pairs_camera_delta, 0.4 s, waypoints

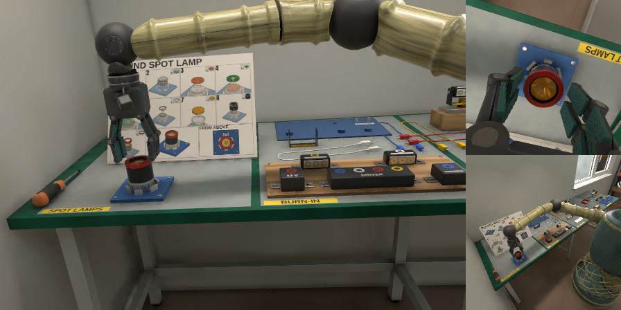R -215 -7 819, 7 93 35, -99 5 9, 66. Base. Camera 367, -7 -93 -35

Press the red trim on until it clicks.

position x=+0 y=-4 z=-1 rotation rx=+0.1 ry=+0.0 rz=+0.0 grip=-23 | base forward=+0 left=+0 turn_left=+0.0
